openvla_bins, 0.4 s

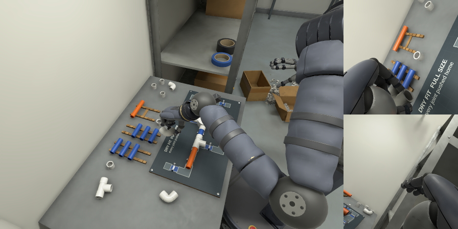R 473 -171 897, -85 27 45, -51 -63 -59, 96, tips 15 -12 123, 21 106 124, 4 106 125, -13 107 122, -28 104 102. L 1 57 754, -16 76 63, 67 55 -50, 11, tips 15 -28 124, 15 -62 125, 7 -45 62, -10 -42 56, -22 -42 51. Camera 700, -1 -68 -73

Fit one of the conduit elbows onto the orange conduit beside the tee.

128 128 128 128 128 128 255 128 128 128 128 128 128 128 128 128 128 128 128 128 128 128 159 196 91 126 80 77 0 128 128 128 128 128 128 128 128 128 128 128 128 128 128 128
